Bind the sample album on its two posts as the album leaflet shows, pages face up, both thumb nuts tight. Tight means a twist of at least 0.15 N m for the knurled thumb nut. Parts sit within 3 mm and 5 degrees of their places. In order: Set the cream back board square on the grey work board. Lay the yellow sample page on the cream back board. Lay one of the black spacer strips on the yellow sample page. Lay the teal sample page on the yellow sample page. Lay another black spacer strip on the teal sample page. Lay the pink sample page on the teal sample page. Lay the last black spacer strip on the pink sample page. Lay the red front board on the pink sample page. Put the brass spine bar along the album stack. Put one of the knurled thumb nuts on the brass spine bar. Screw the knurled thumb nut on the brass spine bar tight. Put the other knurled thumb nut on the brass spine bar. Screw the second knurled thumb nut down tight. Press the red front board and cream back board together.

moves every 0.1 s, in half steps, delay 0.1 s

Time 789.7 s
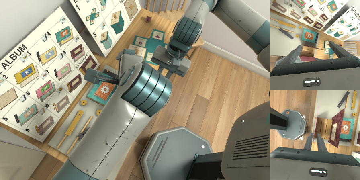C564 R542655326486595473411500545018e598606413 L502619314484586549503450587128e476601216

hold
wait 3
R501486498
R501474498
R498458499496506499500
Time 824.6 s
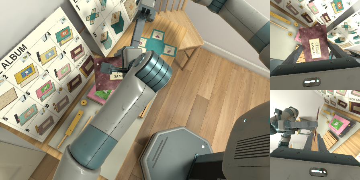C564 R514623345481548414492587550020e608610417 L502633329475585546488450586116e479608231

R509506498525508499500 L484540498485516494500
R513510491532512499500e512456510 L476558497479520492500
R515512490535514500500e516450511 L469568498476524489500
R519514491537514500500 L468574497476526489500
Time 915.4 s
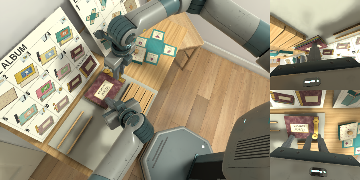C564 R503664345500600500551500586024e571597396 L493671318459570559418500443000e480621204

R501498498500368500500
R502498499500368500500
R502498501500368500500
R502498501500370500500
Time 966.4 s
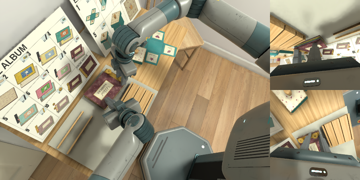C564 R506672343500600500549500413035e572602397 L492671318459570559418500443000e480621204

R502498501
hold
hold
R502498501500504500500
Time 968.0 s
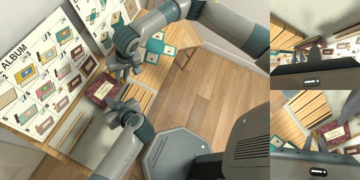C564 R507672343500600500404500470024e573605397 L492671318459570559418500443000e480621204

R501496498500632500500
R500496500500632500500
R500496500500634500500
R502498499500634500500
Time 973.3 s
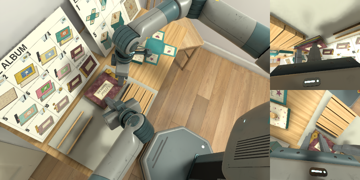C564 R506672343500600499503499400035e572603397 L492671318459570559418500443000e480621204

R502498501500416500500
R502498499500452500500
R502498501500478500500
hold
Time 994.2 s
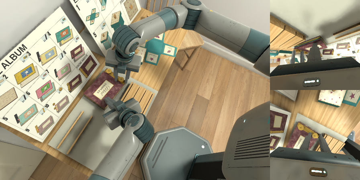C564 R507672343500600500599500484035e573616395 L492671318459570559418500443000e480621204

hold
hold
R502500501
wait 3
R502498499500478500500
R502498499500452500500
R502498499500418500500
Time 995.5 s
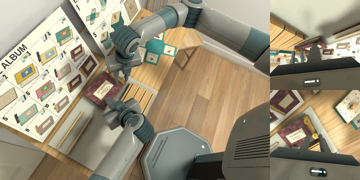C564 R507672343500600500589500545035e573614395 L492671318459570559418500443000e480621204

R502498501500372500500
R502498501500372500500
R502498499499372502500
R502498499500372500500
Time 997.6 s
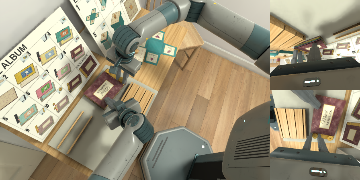C564 R507672343500600500419500558024e573607397 L492671318459570559418500443000e480621204

R502498501500610500500
R502498501500614500500
R500498500500616500500
R501500498500616500500e495508495
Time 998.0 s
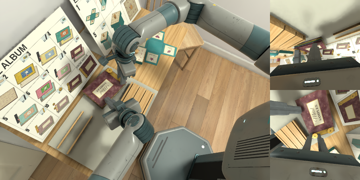C564 R507672343500600500469500595024e573609396 L492671318459570559418500443000e480621204

R501500498500618500500
R502500499500616500500
R501500502502618501500
R501500502500618500500
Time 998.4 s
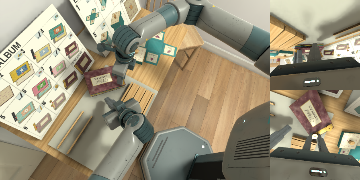C564 R507672343500600499539500592024e573611396 L492671318459570559418500443000e480621204

R502500501500618500500
R500500500500614500500
R499500502502598501500
R499500502502576501500
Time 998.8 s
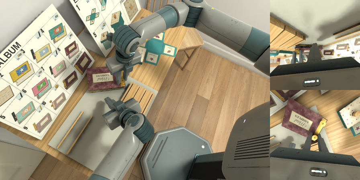C564 R507672343500600499590500543024e573614396 L493671318459570559418500443000e480621204

R500500500502544501500
hold
hold
hold
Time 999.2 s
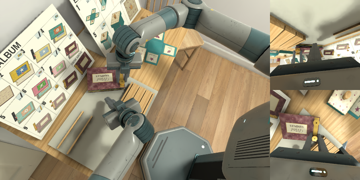C564 R507672343501600500599500511023e573615395 L493671318459570559418500443000e480621204

R498500501499532502500
R498500501499556502500
R498500501502552501500
hold
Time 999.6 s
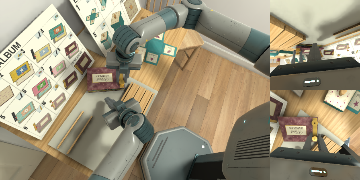C564 R507672343501600499600499495023e573616395 L493671318459570559418500443000e480621204

hold
hold
hold
R498500501499500502514
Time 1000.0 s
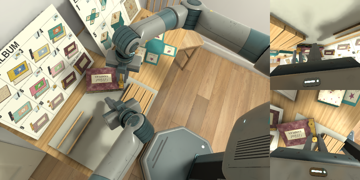C564 R507672343501600500599499484021e573616395 L493671318459570559418500443000e480621204

hold
hold
hold
hold
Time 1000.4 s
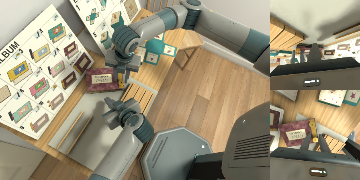C564 R506672343500600500599500484035e573616395 L492671318459570559418500443000e480621204

hold
hold
R502482499 L501486498
R504464499 L501470498
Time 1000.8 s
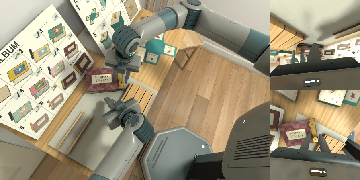C564 R507672343500600500599500484035e573616395 L492671318459570559418500443000e480621204

R510442501e496458507 L498444491
R522428504e503434518 L494426484
R537426508e517432528 L489414474
R553432511500500500525e528436533 L488414470500500500540
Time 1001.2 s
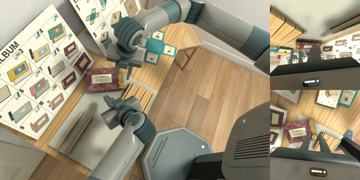C564 R509662344500600500599500484035e573610396 L491661316459570559418500443000e479616203

R561442511e533450532 L489428474500500500540
R563450512e538450534 L493448479500500500540
R551462510e530454525 L497472489498500499532
R538474506e526462520 L499486496
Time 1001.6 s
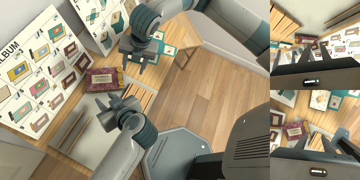C564 R519652346499600500599501484060e579599403 L489650311459570559418500443055e478606197

R522486504
hold
hold
hold
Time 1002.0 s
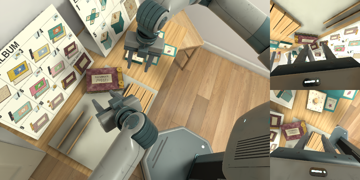C564 R522649347500600500599500484060e582594405 L489649311459570558418500443060e478605197

hold
L502502501504500495540
L501504504506500485540
R502498499 L499510510507500475540
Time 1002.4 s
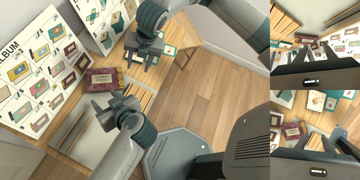C564 R522649347500600500599500484060e582594405 L489649311461570559418502443084e478605196

L498512514509500467529
L498518516508500463500
L497518518509498461500
L497518518508498458500
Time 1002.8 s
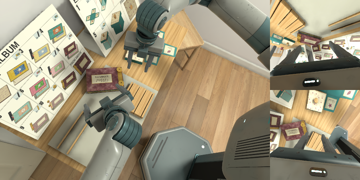C564 R522649346500600500599500484060e582594405 L488652314475574563420521444128e479607192

L497516518508498458500
L495516517505498460500
R501500498500500500477 L497518518505498460500
R495506496500494500500 L497518518503498459500
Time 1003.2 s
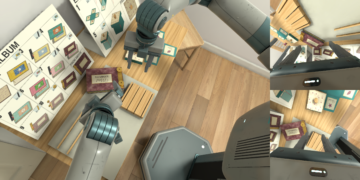C564 R522649346500600500599500484060e582594405 L487656317494575565430543443128e480609189

R484516491500488500500 L497516518501500459500
R468530483500480500500 L495516517501500461500
R453542476500474500500 L495516517499498460500
R444550472500470500500 L496516515497498460500
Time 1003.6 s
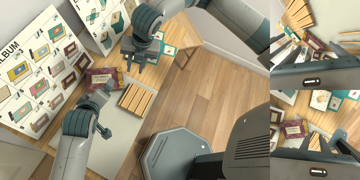C564 R518653344500600500600500492037e580595403 L486659320513574566443560444128e480612191

R444550472499470502500 L498512514496500462500
R455542477501474502500 L501510511497500468500
R468528483501478502500 L502504509496496472500
R484514491501468502500 L503502505490484470500
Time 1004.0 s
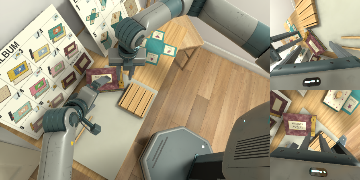C564 R508662340501600500600499510037e572600397 L485662323529571565459570442128e480616195

R495504496499452502500 L503498503484466462500e497496512
R500500500499426502500 L502498501473442447500
R502498501500406500500 L502498499465424432500
R502498501500392500500 L502498499460414422500e495478503
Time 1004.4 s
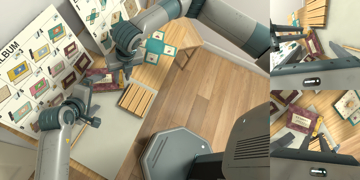C564 R507663339500600500590500543037e570601395 L486662323532569564495569428128e480616196

R502498499500386500500 L502498499457410417500
R502498499499384502500 L502498501457408415500
R502498499499384502500 L502498501459410418500
R502498501500386500500 L502498501465424432500e496480507
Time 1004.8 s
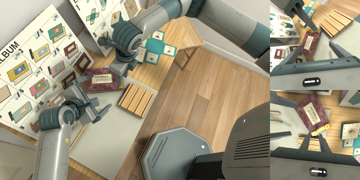C564 R507663339500600500541500591037e570600395 L485662323532570564564534431128e479611196

R502498501500388500500 L504498501473442447500
R502498501500404500500 L502508499484466468500
R502498501500426500500 L502518499
R502504501500458500500 L502524499
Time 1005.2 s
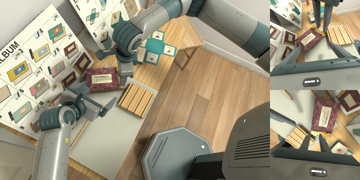C564 R507663339500600500477500597037e570599395 L486663323532569564589501455128e479609196

R502510499 L504524501
R504514499 L502516501
R504514501
R502508501500500500500
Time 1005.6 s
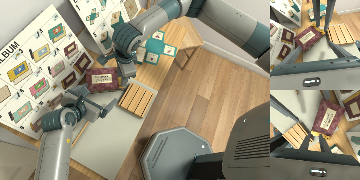C564 R507665339500600500465500594037e570600395 L486667323532569564589500455128e479611196

hold
hold
hold
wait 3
R502508499
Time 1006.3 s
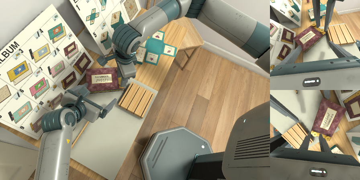C564 R507666339500600500465500594037e570601395 L485667323532569564589500455128e479611196

R502516499
R502524499
R502526501
R504524501
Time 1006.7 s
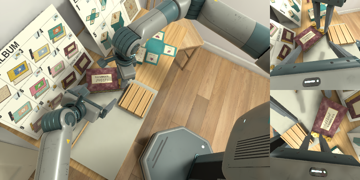C564 R507669339500600500465500594037e570602395 L485667323532569564589500455128e479611196

R502516501
R502508501
hold
hold
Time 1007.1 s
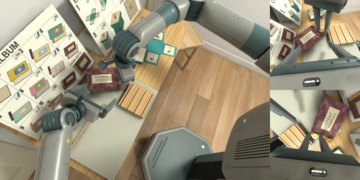C564 R507672339500600500465500594037e570605395 L485667323532569564589500455128e479611196

R502498499499500502463
hold
hold
hold
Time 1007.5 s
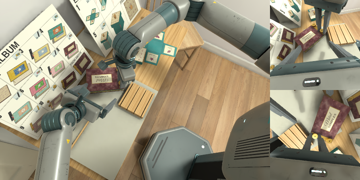C564 R507673339500600500465500594024e571605395 L485667323532569564589500455128e479611196

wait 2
R504498501500492500500
R503498503500486500500
R503498505500476500500
R502498507500468500500
R504498507500464500500
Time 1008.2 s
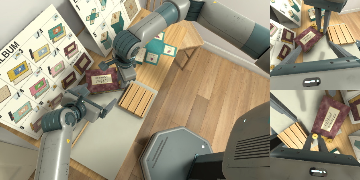C564 R507673339500600500458500591024e571605395 L485667323532569564589500455128e479611196

R504498507500462500500
R504498507500462500500
R504498507500462500500
R502498507500462500500
